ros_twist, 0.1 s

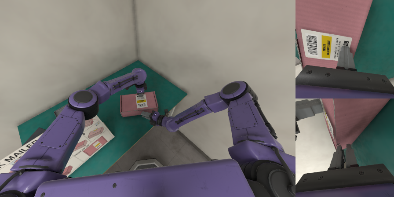R 458 -15 863, 55 76 -34, -22 -26 -94, 12. L 608 -4 888, 4 0 -100, 100 6 4, 0. Base. Head -6 55. Camera 121 -8 1532, 57 -6 -82, -10 -99 0

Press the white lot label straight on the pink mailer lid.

right_twist: {linear: {x: 0.010, y: -0.001, z: -0.006}, angular: {x: -0.05, y: -0.01, z: -0.02}}
right_gripper: {position: 0.012}
left_twist: {linear: {x: -0.076, y: -0.008, z: 0.001}, angular: {x: 0.00, y: 0.00, z: 0.00}}
left_gripper: {position: 0.000}
cmd_vel: {linear: {x: 0.000, y: 0.000}, angular: {z: 0.00}}
head: {pan: 0.00, tilt: 0.00}
